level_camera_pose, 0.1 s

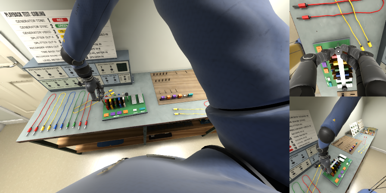R -338 575 443, 0 100 0, 1 0 100, 15, tips 0 -20 176, 15 17 178, -15 19 178. Base. Head -7 52. Camera 713, 0 79 62, 100 0 0
R415644361500600500501500600015t500500500i500500500m500500500 B500500500 E500500

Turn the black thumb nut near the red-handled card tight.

R415644361500600500515500599000t500507498i500495499m500495498
